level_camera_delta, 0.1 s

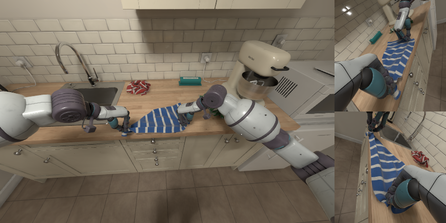R 100 519 422, 2 100 -2, -87 3 49, 0, tips 20 54 153, 29 63 154, 6 59 153. L -218 458 339, 0 100 1, -64 1 -77, 0, tips 20 -50 153, 30 -60 154, 5 -63 154. Base. Head -5 45. Camera 1449, 0 71 71, 100 0 0

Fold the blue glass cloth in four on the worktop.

R500500500500500500500t506534484i500478489m501490494 L500498501t506464483i498522489m501511495 B500500500
